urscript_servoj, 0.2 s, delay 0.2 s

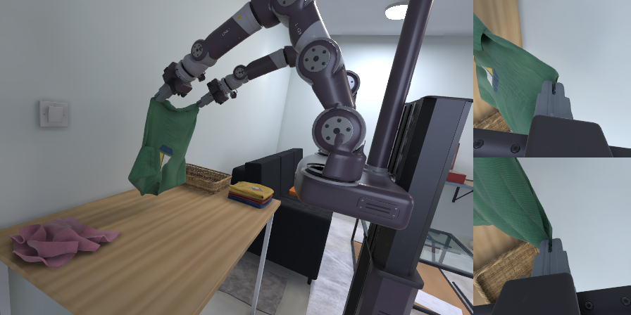R joints -6 5 38 72 1 14 -83, 639 -128 475, 77 8 -64, 64 -7 76, 3. L joints -6 27 -6 101 1 8 83, 639 127 474, 76 -8 -64, 62 -17 76, 2. Torso joints 812. Base. Camera 70 758 463, 37 -91 -19, -91 -40 14
servoj([-0.1034, 0.0929, 0.6680, 1.2604, 0.0151, 0.2369, -1.4476]) # right
rq_move(247) # right
servoj([-0.1057, 0.4688, -0.1038, 1.7666, 0.0113, 0.1317, 1.4539]) # left
rq_move(248) # left
set_torso([0.812])
set_base([0.000, 0.000, 0.0000])

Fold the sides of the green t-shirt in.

servoj([-0.1035, 0.0925, 0.6686, 1.2611, 0.0141, 0.2359, -1.4468]) # right
servoj([-0.1049, 0.4679, -0.1040, 1.7672, 0.0134, 0.1323, 1.4510]) # left
rq_move(246) # left
